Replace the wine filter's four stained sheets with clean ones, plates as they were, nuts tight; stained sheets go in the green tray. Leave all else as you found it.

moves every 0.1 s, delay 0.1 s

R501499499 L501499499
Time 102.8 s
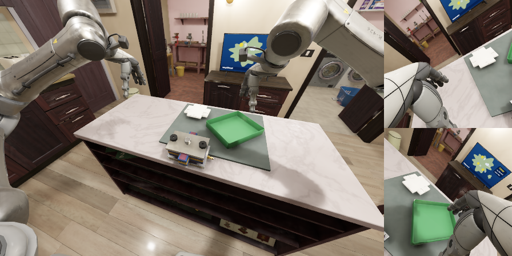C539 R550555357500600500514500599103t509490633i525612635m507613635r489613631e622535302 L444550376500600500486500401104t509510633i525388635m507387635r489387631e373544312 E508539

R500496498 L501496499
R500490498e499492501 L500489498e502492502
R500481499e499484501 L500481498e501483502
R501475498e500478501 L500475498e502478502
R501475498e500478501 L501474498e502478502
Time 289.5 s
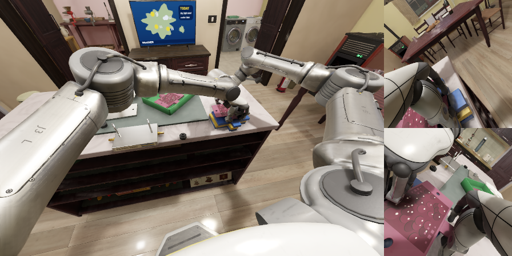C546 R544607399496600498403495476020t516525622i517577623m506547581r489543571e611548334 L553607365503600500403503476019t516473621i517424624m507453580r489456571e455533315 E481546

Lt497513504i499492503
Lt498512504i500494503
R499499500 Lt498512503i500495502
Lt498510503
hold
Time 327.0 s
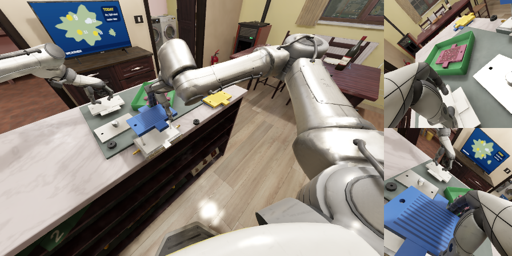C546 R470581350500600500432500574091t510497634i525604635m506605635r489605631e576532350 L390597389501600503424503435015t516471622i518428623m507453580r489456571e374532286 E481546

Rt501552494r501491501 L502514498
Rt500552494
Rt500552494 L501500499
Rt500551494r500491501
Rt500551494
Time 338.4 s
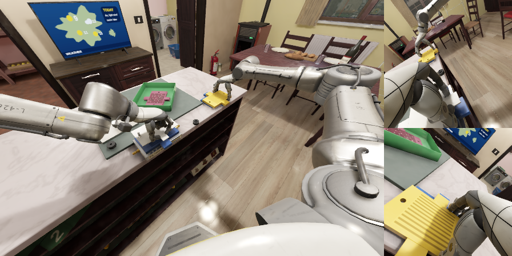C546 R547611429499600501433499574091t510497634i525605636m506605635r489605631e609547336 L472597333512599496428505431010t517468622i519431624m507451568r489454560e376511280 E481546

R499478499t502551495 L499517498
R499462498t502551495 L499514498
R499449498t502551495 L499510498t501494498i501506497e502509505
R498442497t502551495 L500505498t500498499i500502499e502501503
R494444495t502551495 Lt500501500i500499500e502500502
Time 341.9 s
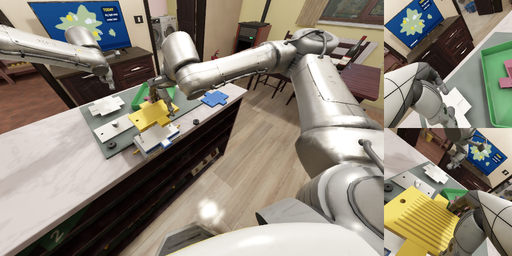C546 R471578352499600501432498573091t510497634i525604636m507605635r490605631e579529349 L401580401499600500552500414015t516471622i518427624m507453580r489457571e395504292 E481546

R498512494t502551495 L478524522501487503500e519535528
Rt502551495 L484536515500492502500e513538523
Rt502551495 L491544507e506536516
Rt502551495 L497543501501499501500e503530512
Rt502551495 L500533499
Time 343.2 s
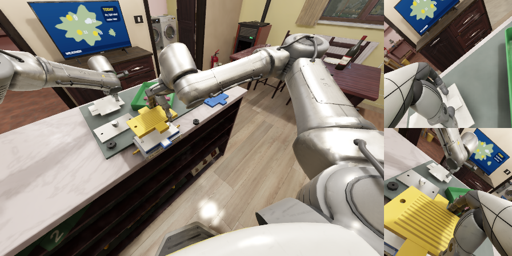C546 R470582350499600501432499573091t510497634i525604636m507605635r489605631e576532350 L392604410496600500565503424015t516471622i518427624m507453580r489457571e402524304 E481546

R501500499t502551495 L501499498
Rt502551495
Rt502551495
Rt502551495
Rt502551495
R500502499499501501500t502551495 L500502498
R500507499498501502500t502551495 L500507498500499500500
R500509499t502551495 L500509498
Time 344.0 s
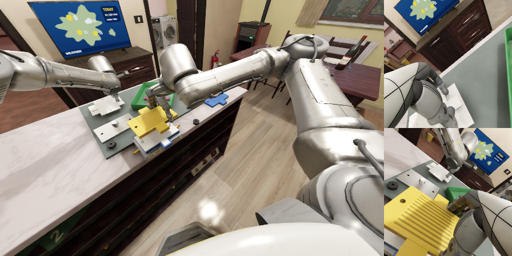C546 R470582350499600501432499573091t510497634i525604636m507605635r489605631e576533350 L392604410496600500565503424015t516471622i518427624m507453580r489457571e401524304 E481546

R500508500t502550495 L500507499500499500500
R500507499t502550495 L500505498
R500507498t502550495 L500505498i500501500
R500504498t502551495 L500504498t501496500i501504500
R500501499t502551495 L500501499500501500500t501495500i501506500
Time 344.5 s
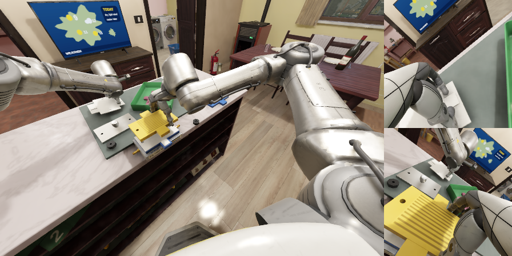C546 R470587350497600499432499574091t510497634i525604636m507605635r489605631e577537350 L392608409496600500566503425015t516471622i518427624m507453580r489457571e402526305 E481546

Rt502551495 Lt501495500i501506500
Rt502551495 L499498498500500500500t500497499i500503498
Rt502551495 L500499498t500495498i500505497m500500499r500500498
Rt502551495 Lt501493498i501506498m500500498
Rt502551495 Lt501492498i501507498m500500497r500500497
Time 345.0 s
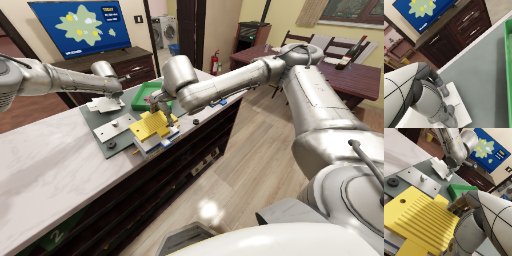C546 R470588350497600499432499574091t510497634i525604636m507605635r489605631e577538350 L392609410496600500566502425010t517468622i518431623m507453580r489457571e402527305 E481546

Rt502551495 Lt501492498i501508498m500500497
Rt502551495 L500498498t501491498i501509497m500500497r500499498
Rt502551495 L500496498t501490497i501509496r500499498
Rt502551495 L500493498t501489497i502510496m500500498r500499498
Rt502551495 L500490498t501488496i502511495r500500498
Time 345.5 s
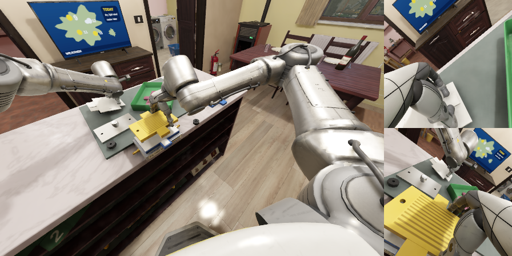C546 R470588350497600499432499574091t510497634i525604636m507605635r489605631e577537350 L392608409496600500566502425010t517468623i518432624m507453575r489456567e402527305 E481546

Rt502551495 L500492498t501487496m500499498r500500498
Rt502551495 Lt501487495i502512494m500499498r500499498
Rt502551495 Lt501486495i502513494m500500497r500499498
Rt502551495 Lt501485495i502514494m500500497r500499498
Rt502551495 Lt501485494m500500497r500499497
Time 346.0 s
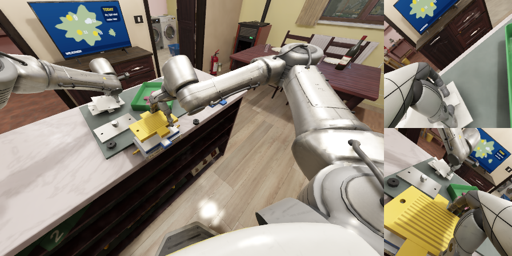C546 R470588350497600499432499574091t510497634i525604636m507605635r489605631e577537350 L392606409496600500566502425010t517468623i518431624m507452572r489455564e401525305 E481546

R500505498t502551495 L500494498t501485494m500499498
R500516498t502551495 L500487498t501485495m500499498e505496502
R501524499t502551495 L500476499t501485495
R501526499t502551495 L501466499t501485495i503515493
R501522499t502550495 L503457496t501485495
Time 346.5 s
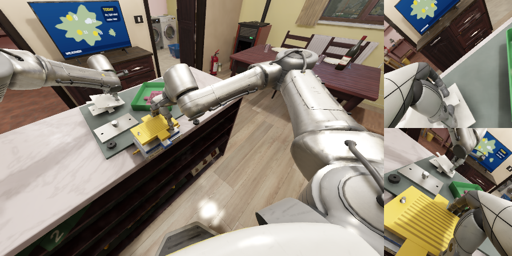C546 R470594350497600499432499574091t510497634i525604636m507605635r489605631e577542351 L392601410496600500566503425010t517468623i518431625m507451568r489454561e402522304 E481546

R500516498t501548496i498473500m500485499 L506449492t501485495e503475493
R500509498t500523501i499487501m500493500r500496500 L512454486500504500500t501486495i502514493e500471489
Rt500500501i500501500m500500501r500501500 L519468481500511500500t501486495r500500499
Rt500499500m500501500 L524484476500515500500t501486495
Ri500501500m500501500r500501500 L527494472500517500500t501486495
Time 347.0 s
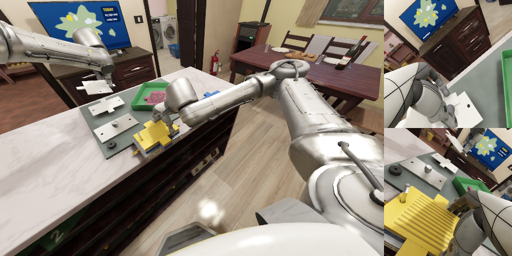C546 R470602350497600499432499574093t510495633i525605636m507605635r489605631e576548351 L397580405496600500560503420010t517468623i519431624m507451568r489454561e400507297 E481546

Rt500501500m500501500r500501500 L531498469499518499500t501486495
Rt500500501i500501500m500501500r500502500 L533499467499519499500t501486495e486486481
R500491499t500497500i500502501m500505500r500506500 L534499467499519499500t501486495e488487482
R500478499t499494498i500508498m500508499r500508499 L533500467499518499500t501486495e488491484
R501463500t499495498i500506498 L533500467500518499500t501486495e488494485
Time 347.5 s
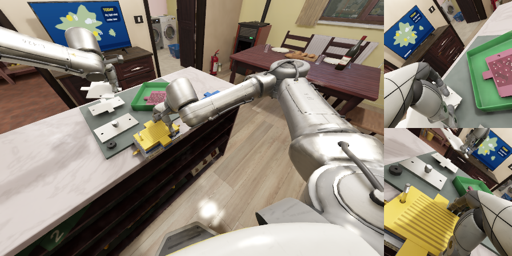C546 R470601350497600499432499574099t509492634i525608636m507608635r489609631e577547351 L413578390496600502532503405010t517468623i518431624m507451568r489454560e391498285 E481546

R501451501t500498499e502463496 L533501467500518499500t501486495
R509455510r499501500 L533500468499519499500t501486495
R522469523 L533500468499519499500t501486495
R533485535 L534500468499518500500t501486495
R537494540 L535500468499518500500t501486495e495497491
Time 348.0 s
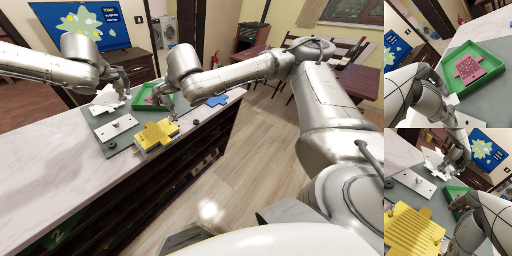C546 R475582355497600499432499574103t509488632i525614634m507615634r489615630e583533348 L430579374497600503500503400010t517468623i518431624m507451568r489454560e386494277 E481546

R537499540 L534500468499518499500t501486495e497497493
R537499540501500499500 L533501467500519499500t501486495e497497494
R537499540 L532500467500519499500t501486495
R537499540 L533500467499518499500t501486495
R537499540 L533501468499518499500t501486495
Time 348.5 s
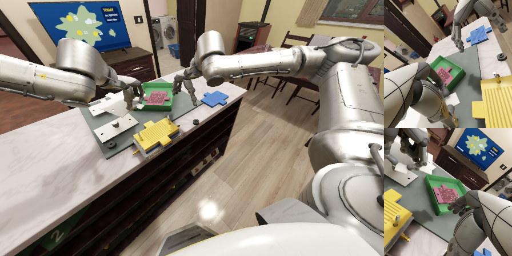C546 R494580377498600499432499573103t509488632i525614634m507615634r488615630e600532340 L447579357498600505467503406010t517468623i518431624m507451568r489454560e383492272 E481546

R537499540e514498490 L533501468499519500500t501486495
R536499540501500499500e511498492 L533500468499519500500t501486495
R536498539e508499494 L533500467500518499500t501486495
R536498539 L530502470500517499500t501486495
R537499540 L526505474499516499500t501486495
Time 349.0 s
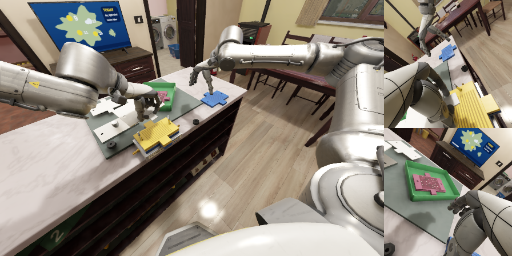C546 R513580398498600499432499573103t509488632i525614634m507615634r488615630e608531335 L464578341499600505438503421010t517468623i518431624m507451568r489454560e384490271 E481546

R536499540 L518510482499511499500t501486495
R536499540 L509515490t501486495
R535499539501500499500 L502513496t501486495
R535500539 Lt501486495
R533510535e489507509 Lt501486495
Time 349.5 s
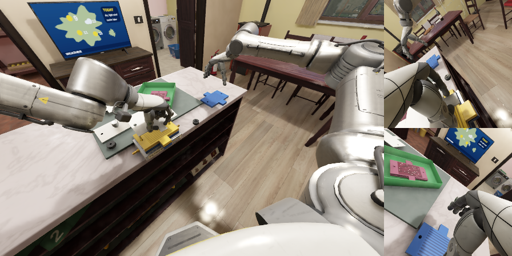C546 R533580420499600499432500573103t509488632i525614634m507615634r488615630e608533335 L472584333500600504427503432010t517468623i518431624m507451568r489454560e384494276 E481546

R528524529 Lt501486495
R518538519502500499500 L500499498t501486495
R508549509 Lt501486495
R502548502 Lt501486495
R500539499 Lt501486495
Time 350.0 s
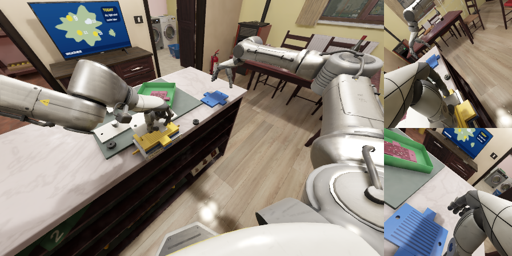C546 R545595434499600500431499573103t509488632i525614634m507615634r488615630e605541338 L472584333500600504427503432010t517468623i518431624m507451568r489454560e383495276 E481546

R499524498 Lt501486495
R499510497 Lt501486495
Lt501486495
R499498498500500500500 Lt501486495
Lt501486495
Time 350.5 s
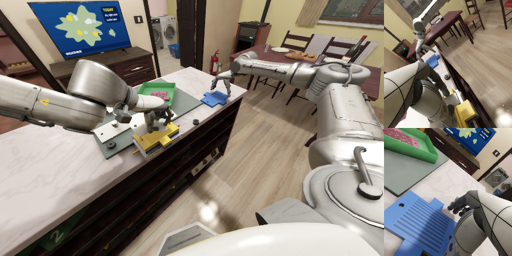C546 R545607434500600501431499573103t509488632i525614634m507615634r488615630e605547339 L472584333500600504427503432010t517468623i518431624m507451568r489454560e383495276 E481546

R499499499 Lt501486495
Lt501486495
Lt501486495
L499500499t501486495
Lt501486495
Lt501486495
Lt501486495
Lt501486495
R499500499 L499500498t501486495
R498506500 L499500498499500499500t501486495
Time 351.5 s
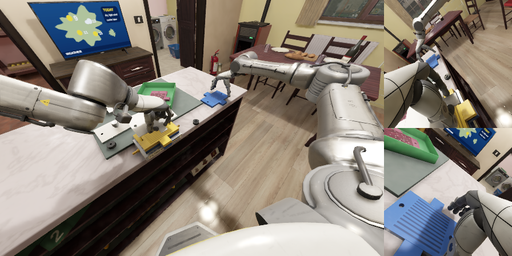C546 R545607434499600501431499573103t509488632i525614634m507615634r488615630e605547339 L472584333500600504427503432010t517468623i518431624m507451568r489454560e383495276 E481546

R496512500e492505506 L499501499498500497500t501486495
R497515500 L499502500497501496500t501486495
R498513499t500501501i500500501m500498501r500498501 L498502499497501496500t501486495
R499508498t500504502i500497502m500495501r500495501 L498501499497500497500t501486495
Ri500496502m500495501r500495501 L499501499497500497500t501486495e503497501
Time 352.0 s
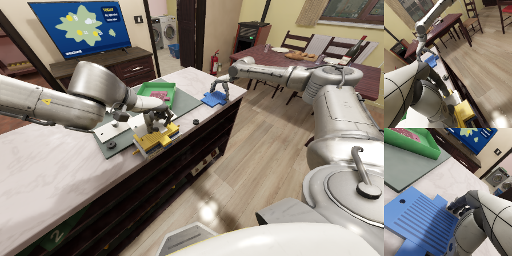C546 R544614434499600500431499573103t509488632i525614634m507614635r488615631e604549340 L472585333505600500426504432010t517468623i518431624m507451568r489454560e383496276 E481546

Rt501505501i500495501m500495500r500495500 L499502499497500496500t501486495
Rt501505500i500496500m500495500r500495500 L499502499497500496500t501486495
Rt501505500i500496500m500494500r500495500 L499502499498500496500t501486495
Rt500502500i500496500m500494501r500495500 L499501499498500497500t501486495
Rt500499500i500501500m500494501r501500500 L499502499497500497500t501486495
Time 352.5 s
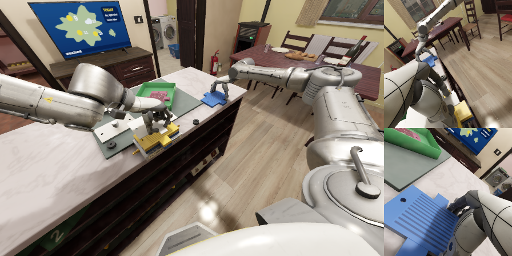C546 R544614434499600501431499573097t509495633i525607635m507609635r488607631e604549340 L472587333512599495427505432010t517468623i518431624m507451568r489454560e382496276 E481546

Ri500501500m500494501r500501500 L499503498497500497500t501486495
L499505498t501486495
Rm500495500 L499506498t501486495
L500507499t501486495
Rt500503501m500499500r500499500 L500507499t501486495
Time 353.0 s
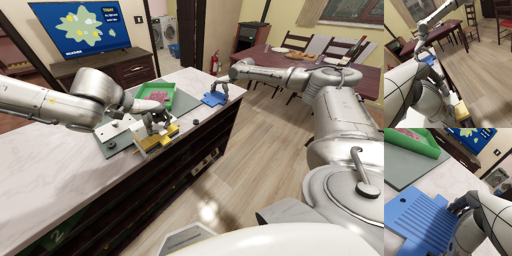C546 R544614434499600501431498573097t509493633i525607635m507606635r489607631e604549340 L472589333515598491427505432010t517468623i518431624m507451568r489454560e382497276 E481546

Rt501522503i499489502m500495501r500497501 Lt501486495
Rt502541500i499478502m500489500r500494501 L500501498t501486495
Rt503552496i498472502m499483500r500492501 Lt501486495
Rt502550495i498472501 Lt501486495
R499498499t502549495 L499501499500501499500t501486495
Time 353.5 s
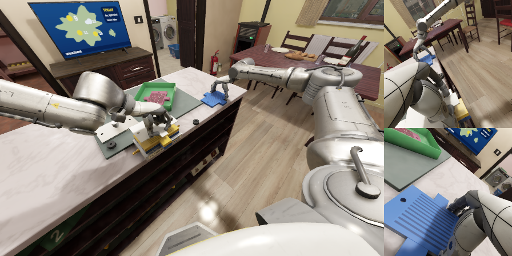C546 R544614434499600501431499573091t510498634i525605636m507606635r489606631e604549340 L472591333515598491427505432010t517468623i518431624m507451568r489454560e381500278 E481546

R499491499t502549495 L499507499t501486495
R499480499t502549495i499472501 L500514498t501486495
R499463499t502549495 L500517498500500499500t501486495
R499450498t502549495 L500517498t501486495
R499442498t502549495 L500514498t501486495
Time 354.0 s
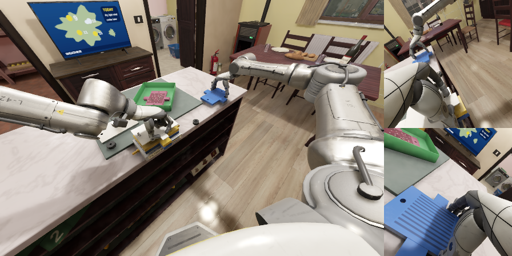C546 R544607434499600501431499573091t510498634i525605636m506606635r488606631e604546339 L472596333516598490426506433010t517468623i518431624m507451568r489454560e378506279 E481546

R498442496t501549495e494475502 L500510498t500490497i501510496
R490447492t501549496r500492501 L499505498t500497499i500503499
R481456486t501549496 Lt500501500i500499500
R471471479t501549496
R464485475t501550495 Lt500502500i500498500
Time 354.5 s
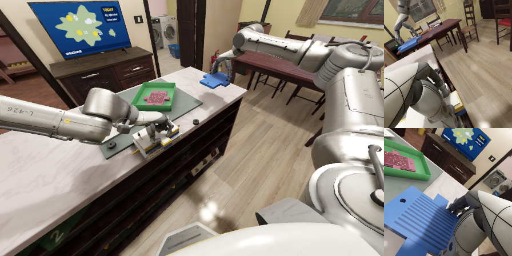C546 R540580432499600501431499573091t510498634i525605636m506605635r488606631e604534338 L472600333517598491426506433011t517468623i518431624m507451568r489454560e376513281 E481546

R461495474t501550495 L500500499t500503500i500497500m500501502r500501502
R460498474t501549495e492496504 L500497499t499505500i499495500m500501506r500501506
R460499473t501549495 L500484499i499496499m500500506r500503507
R463498473t501549495 L499472498m500500507r500502507e517459491
R470498476t500549496m500484500 L499468499500500500500m500500506r500501505e523450488
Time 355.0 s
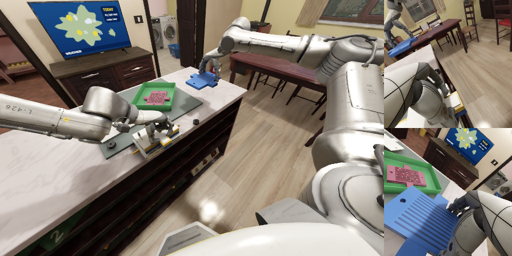C546 R521576419500600501432499573091t510498634i525605636m506605635r488606631e602531338 L472598333517598490426506433018t516473623i517426624m507452573r489456566e377510280 E481546

R478498481t500549496 L498470499m500501505e529449487
R481499484t500549495 L499473499499500500500r500500502e543442487
R479499483t500549495 L494475504t500498499i500502500e572428486
R474499475500501501500t500549495 L477480516502500502500t500496499i500503499e575438489
R471499469t500549495 L462486526503499503500t500499500i500501500e532476494
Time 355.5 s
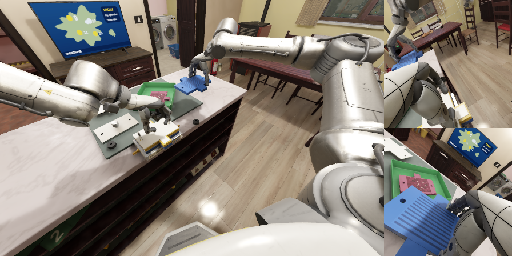C546 R508577409500600501431499573091t510498634i525605636m507605635r489606631e599531340 L471583334518598489426506433018t516473623i517426624m507453580r489457571e397480273 E481546

R467498465t500549495 L455494528502500503500t500498500i500502500e482513502
R465499464t500549495 L450501529502500503500t500501500i500500501e463527506
R469499462t500549495 L449502530502500503500t500501500e468527507
R476499460t500549495r501492501 L454501529502500503500t500501500e477524508
R479498458t499549495 L457500528502500503500e483522509
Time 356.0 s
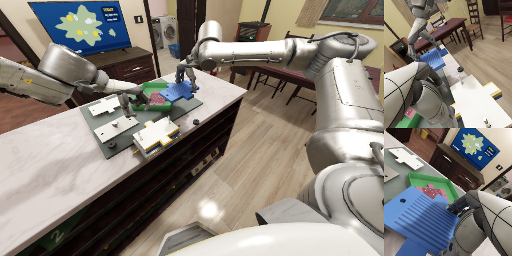C546 R492577392499600502432499574091t510498634i525605636m507605635r489606631e595530342 L449580349513599494426505433016t516471622i518427624m507453580r489457571e395481271 E481546

R479497458t499549495 L456499529503500503500e487521510
R478499458t499549495r500492501 L454499530503500503500e487523511
R478500458t499549495 L454499531503500503500e484528512
R479499458t499549495 L454499530503500503500e482532513
R479499457t499549495 L455500530503500503500e483535514
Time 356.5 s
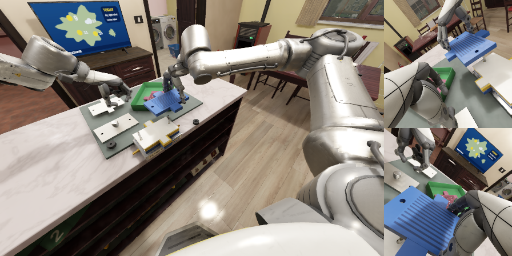C546 R480577370499600502432498574091t510498634i525605636m507605635r489606631e588529345 L424580366507600498426504433016t516472622i518427624m507453580r489457571e386492275 E481546

R479500457t499549495 L455499530503500503500e486538516
R482504462t499549495 L455500530503500503500e489541518
R488511474t499549495 L456502529503500503500e492544520
R494516486t499549495 L459509527503500503500e494549522
R499511494t499549495 L468526522e498550521
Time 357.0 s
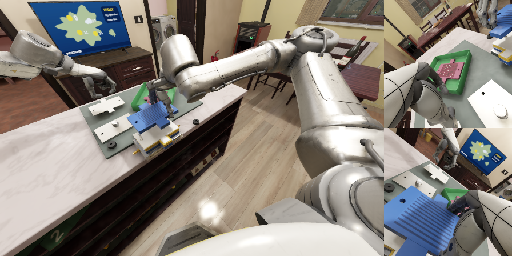C546 R471579351499600502432498574091t510498634i525605636m507605635r489606631e577529349 L400581382502600502425503434016t516472622i518427624m507453580r489457571e379511283 E481546

R501503499t499549495 L479540515
Rt499549495 L491544506
Rt499549495 L498540501
Rt499549495 L502530498
Rt499549495 L502518498
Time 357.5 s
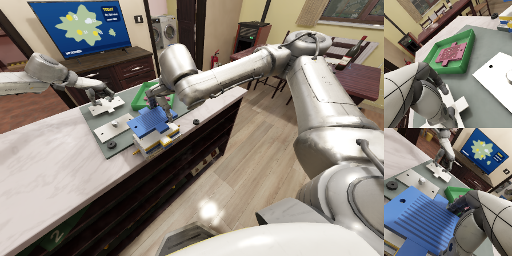C546 R470582350499600501432499574091t510498634i525605636m507605635r489606631e576531349 L390600389501600503425503434016t516472622i518427624m507453580r489457571e377531289 E481546

Rt499549495 L501507499
Rt499549495 L501501499
Rt499549495
Rt499549495
Rt499549495
